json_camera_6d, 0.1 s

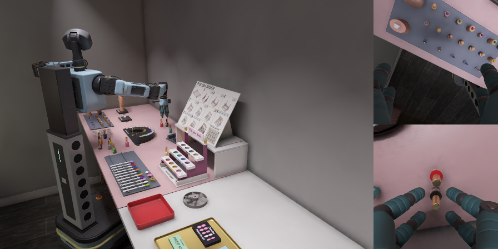R -173 -72 2015, 2 94 33, -27 -32 91, 26, tips 19 -21 131, 19 21 131, -19 21 131, -19 -22 131. L -811 -272 2118, 1 94 33, 82 18 -55, 112, tips 19 66 131, 19 -66 131, -19 -66 131, -19 66 131. Base. Camera 1458, -1 -94 -33
{"right": {"position": [-0.173, -0.072, 2.015], "rotation": [-0.963, 0.105, -0.249, -0.270, -0.318, 0.909], "gripper": 0.026, "thumb": [0.019, -0.021, 0.131], "index": [0.019, 0.021, 0.131], "middle": [-0.019, 0.021, 0.131], "ring": [-0.019, -0.022, 0.131]}, "left": {"position": [-0.811, -0.272, 2.118], "rotation": [0.579, -0.277, 0.767, 0.815, 0.183, -0.549], "gripper": 0.112, "thumb": [0.019, 0.066, 0.131], "index": [0.019, -0.066, 0.131], "middle": [-0.019, -0.066, 0.131], "ring": [-0.019, 0.066, 0.131]}, "base": [0.000, 0.000, 0.000]}

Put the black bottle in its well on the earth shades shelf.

{"right": {"position": [-0.173, -0.068, 2.017], "rotation": [-0.964, 0.103, -0.245, -0.265, -0.318, 0.910], "gripper": 0.027, "thumb": [0.019, -0.021, 0.131], "index": [0.019, 0.022, 0.131], "middle": [-0.019, 0.022, 0.131], "ring": [-0.019, -0.022, 0.131]}, "left": {"position": [-0.811, -0.272, 2.118], "rotation": [0.579, -0.277, 0.767, 0.815, 0.185, -0.549], "gripper": 0.112, "thumb": [0.019, 0.066, 0.131], "index": [0.019, -0.066, 0.131], "middle": [-0.019, -0.066, 0.131], "ring": [-0.019, 0.066, 0.131]}, "base": [0.000, 0.000, 0.000]}
